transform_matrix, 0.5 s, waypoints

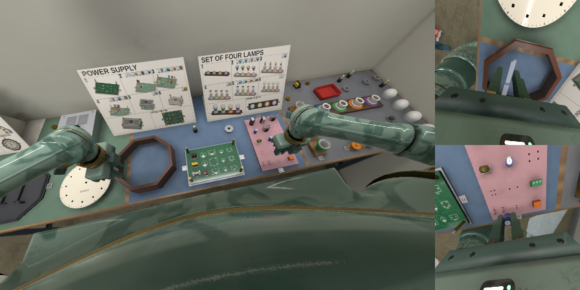R 286 -309 93, 1 0 -100, 0 -100 0, 15. L 328 305 111, -1 1 -100, 100 1 -1, 23. Base. Camera 101 -13 629, 44 -9 -89, -21 -98 0
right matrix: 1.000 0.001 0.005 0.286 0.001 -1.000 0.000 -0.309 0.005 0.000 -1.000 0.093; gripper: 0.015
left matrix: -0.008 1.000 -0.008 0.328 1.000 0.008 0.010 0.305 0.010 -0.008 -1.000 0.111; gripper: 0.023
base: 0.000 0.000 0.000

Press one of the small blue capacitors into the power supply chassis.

right matrix: 1.000 0.002 0.001 0.366 0.002 -1.000 0.000 -0.117 0.001 0.000 -1.000 0.079; gripper: 0.007
left matrix: -0.008 1.000 -0.008 0.328 1.000 0.008 0.010 0.305 0.010 -0.008 -1.000 0.110
